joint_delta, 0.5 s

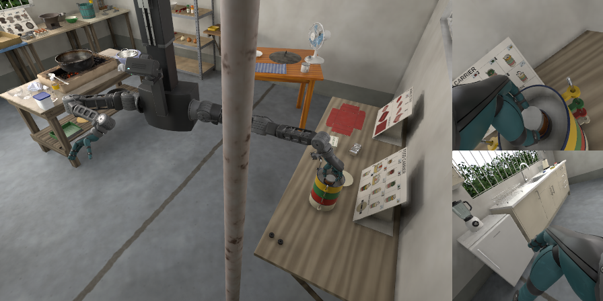R joints 98 69 -90 140 -141 103 -11, 504 -286 297, 81 17 -55, 13 -98 -12, 96, tips 15 -12 123, 21 106 124, 4 106 125, -13 107 122. L joints -12 79 51 38 44 -68 13, 231 986 200, 0 0 -100, -27 -96 0, 29, tips 14 -16 124, 15 -75 125, 6 -45 64, -10 -42 57. Torso joints 254. Base. Camera 1276 701 1219, -72 -19 -66, -25 97 -1

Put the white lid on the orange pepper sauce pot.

L498491506509492500502485t500493499i501506499m500500500r500501501
